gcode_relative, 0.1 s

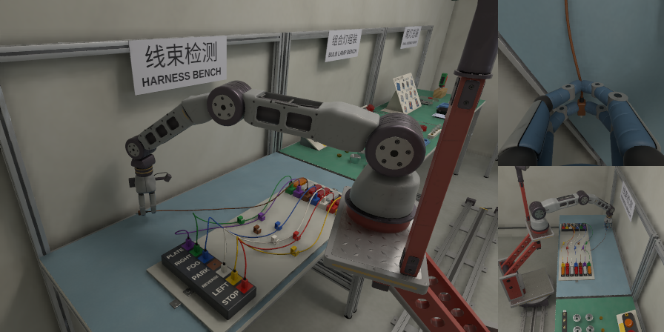R 932 2 849, 1 1 -100, -67 74 0, 0, tips 19 -4 147, 18 5 147, -18 12 145, -18 -11 145. Base. Camera 236 792 1527, 33 -84 -44, -93 -38 3

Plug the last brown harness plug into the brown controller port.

G91 G1 X-11.9 Y4.1 Z18.8 A-0.7 B0.6 C0.5 S0.0
